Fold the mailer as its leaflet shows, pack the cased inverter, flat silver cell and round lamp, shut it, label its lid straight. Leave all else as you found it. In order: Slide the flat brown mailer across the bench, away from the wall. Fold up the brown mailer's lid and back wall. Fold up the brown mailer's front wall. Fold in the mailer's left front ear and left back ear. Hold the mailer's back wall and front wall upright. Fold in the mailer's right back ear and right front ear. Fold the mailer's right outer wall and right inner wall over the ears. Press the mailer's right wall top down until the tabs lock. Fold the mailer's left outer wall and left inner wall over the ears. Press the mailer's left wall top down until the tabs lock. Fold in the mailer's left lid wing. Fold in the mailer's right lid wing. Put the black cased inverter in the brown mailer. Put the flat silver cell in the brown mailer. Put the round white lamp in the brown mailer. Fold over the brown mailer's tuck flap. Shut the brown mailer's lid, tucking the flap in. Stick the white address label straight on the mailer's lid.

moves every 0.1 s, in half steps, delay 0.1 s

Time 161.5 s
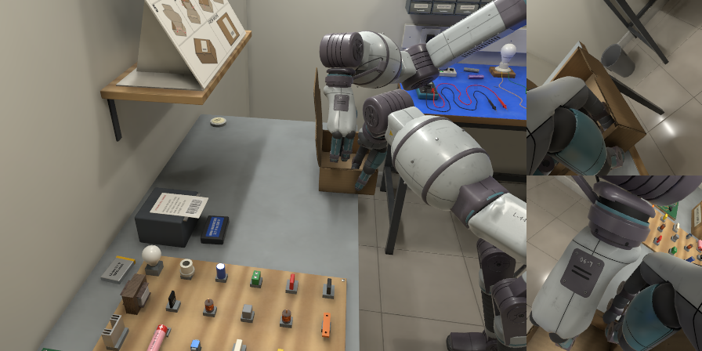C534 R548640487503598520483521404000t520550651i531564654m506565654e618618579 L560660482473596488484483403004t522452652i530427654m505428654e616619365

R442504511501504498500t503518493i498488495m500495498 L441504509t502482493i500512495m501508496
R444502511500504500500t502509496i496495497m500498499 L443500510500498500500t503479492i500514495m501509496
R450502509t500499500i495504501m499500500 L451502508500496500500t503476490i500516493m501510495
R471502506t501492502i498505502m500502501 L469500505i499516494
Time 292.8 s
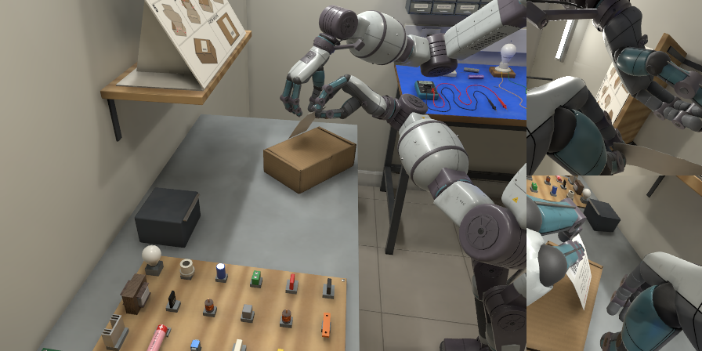C534 R529633539500600500414500450026t522534653i530581654m506581654e644617605 L536621512411528465537590478000t522459652i529443653m506443653e617646412

R500500500
hold
L500500500500502500500
L496506502501504498500
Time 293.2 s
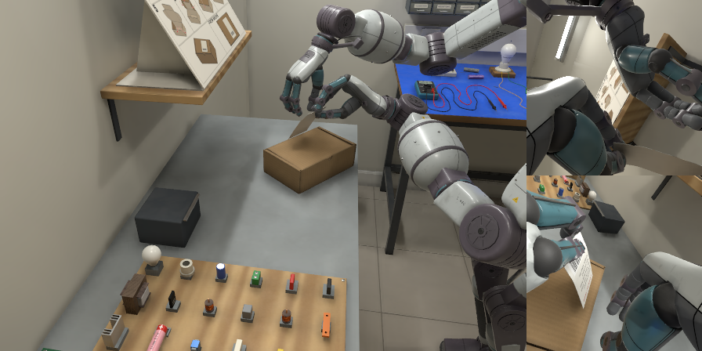C534 R529633540500600500415500447026t522535653i530581654m506582654e644617606 L536621512410528466537590478000t522459652i529443653m506443653e617646412

L491514504503506499500
L490518505504508500500
L491518504505508499500
L495514501
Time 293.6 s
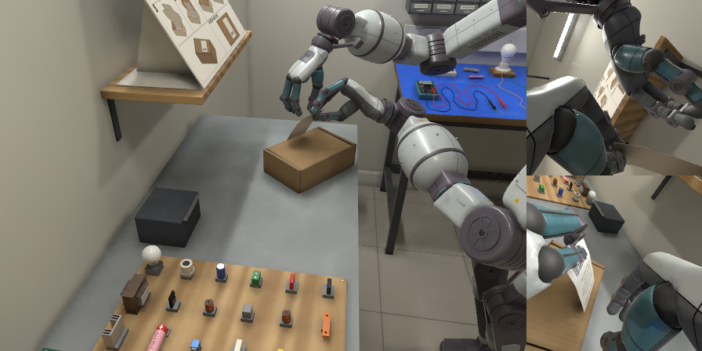C534 R529633540500600500415500447026t522535653i530581654m506582654e644617606 L534624513409529470536591478000t522459652i529443653m506443653e616646410

L500514500
L505514496
L508516491
L510516487
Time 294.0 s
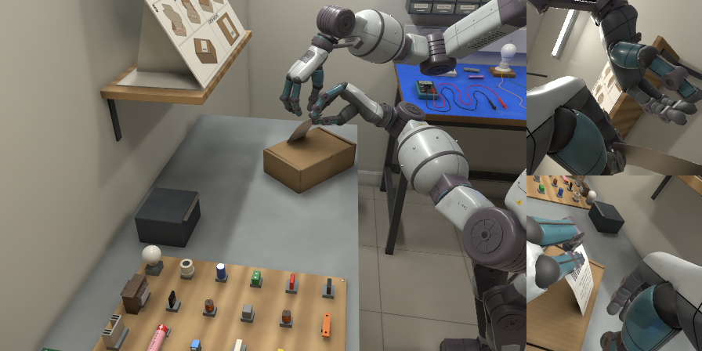C534 R529633540500600500415500447026t522535653i530581654m506582654e644617606 L535627512409530471537591478000t522459652i529443653m506443653e618646409

L510518487
L512526484498500499500e506500478
L516532482497500498500
L514530485495500497500
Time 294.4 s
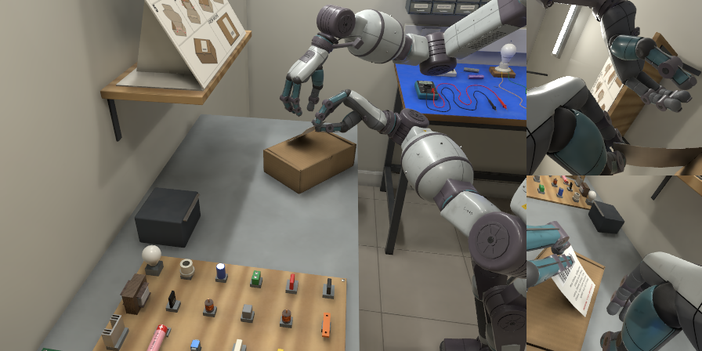C534 R529633540500600500415500447026t522535653i530581654m506582654e644617606 L537631509409530471537590478000t522459652i529443653m506443653e619646406

R499500495 L508524491
R495506469 L503520495497500498500
R492512439 L503522495496500495500
R491514422 L502520497496500495500
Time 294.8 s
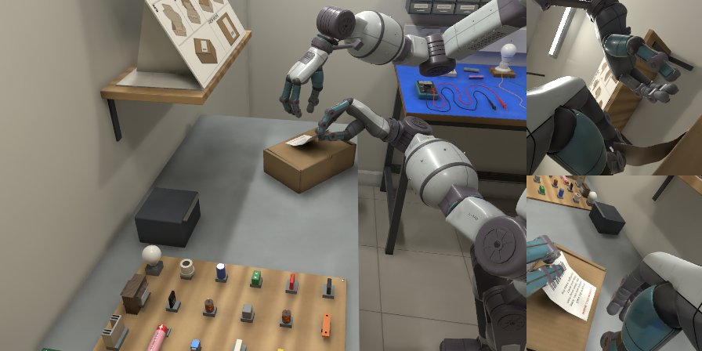C534 R528633536500600499415500447026t522535653i530581654m506582654e643617604 L539636508410531471538589475000t522459652i529443653m506443653e621647403

R492514425503500499500 L500518496496500495500t500498499
R495516443 L501518498494500494500
R497518463 L500516500493500496500
R497518477 L499510502497500498500
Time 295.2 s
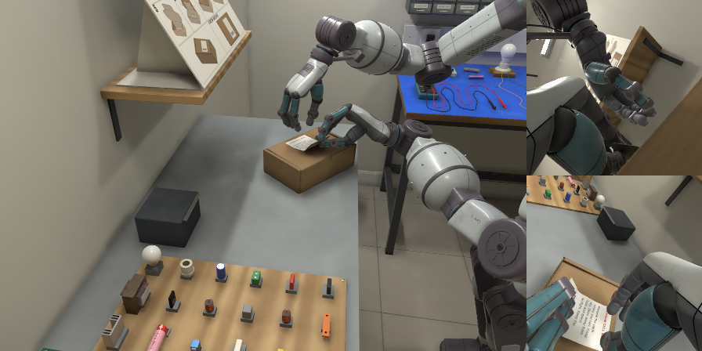C534 R527637522501600501415501447026t522535653i530581654m506582654e636622595 L539641507411533469542586471000t521459651i529443653m506443653e623647402

R499520478
R499512486 Lt501497500
R499504495
hold
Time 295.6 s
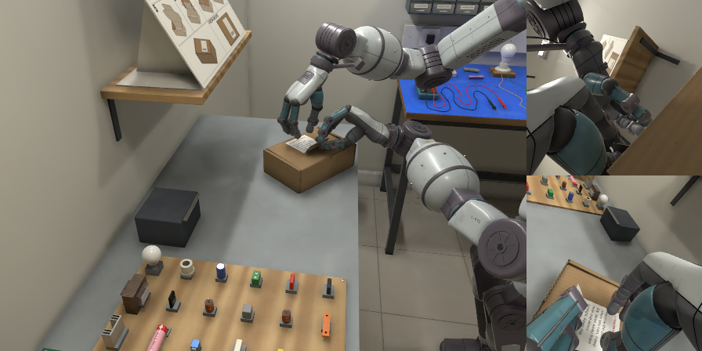C534 R527640519501600501415501447026t522535653i530581654m506582654e636623594 L539641507411534469542586471000t521459652i529443653m506443653e623647402

hold
R500516500 L500500500
R500530500499500502500
R500534500
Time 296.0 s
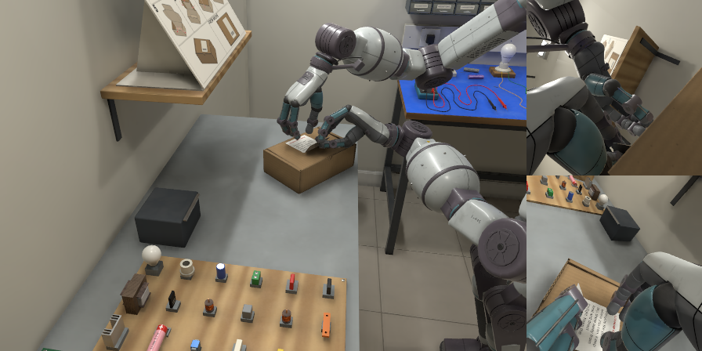C534 R526643519500600500415500447026t522535653i530581654m506582654e637624593 L539641507411534469542586471000t521459652i529443653m506443653e623647402

R499524502
R499518502
R502520501
R502520501
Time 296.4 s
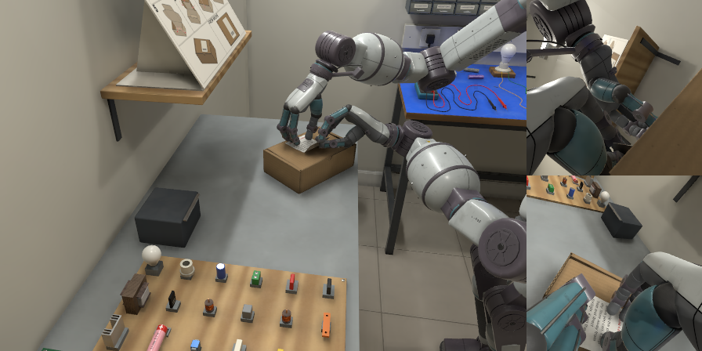C534 R526645519499600500415499447026t522535653i530581654m506582654e639625593 L539641507411533469542586471000t521459652i529443653m506443653e623647402

Rt499500500i500501500
hold
Rm500499501
Rm500500501 Lt501498499i500502499
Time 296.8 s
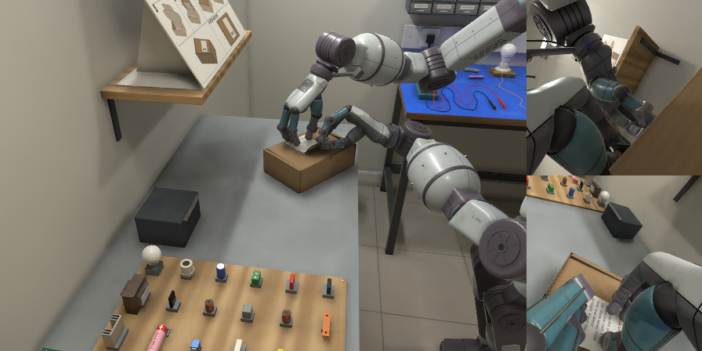C534 R526645519499600500415499447026t522535653i530581654m506582654e639625593 L539641507411534469542586471000t521459652i529443653m506443653e623647402

Rt500504500i500498500m500499500 Lt500499500i500501500
Rt500507498i500496499m500498499 L497498501498500499500t500501500i500499500
Rt501509498i500495499 Lm500499500
Rt500507499m500498500 L497498501498500499500t500501500m500498500
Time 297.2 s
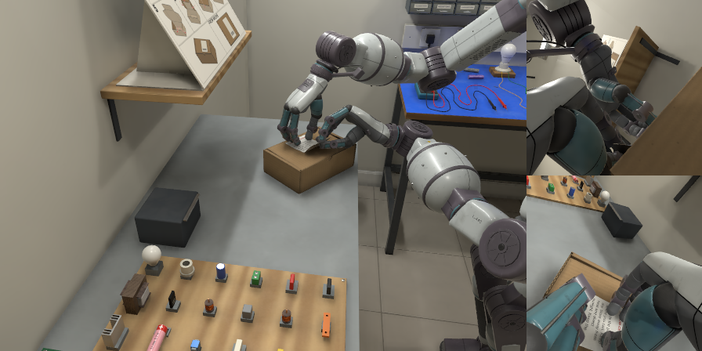C534 R527645519500600500415500447022t522537652i530578654m506580653e639625593 L539641507411534469543586471000t521461652i529444652m506442653e623647402

Ri500498500 Lt500501500i500494502
Rt500503500i500499500 L496500502498500496500t500502500i500493502m500496500
Rt500502500i500501501 L496502502491500492500t501507500i500484501m500491501e492496498
Rt500501500i500502501m500500501 L496502502483500485500t501509500i500484502m500486501
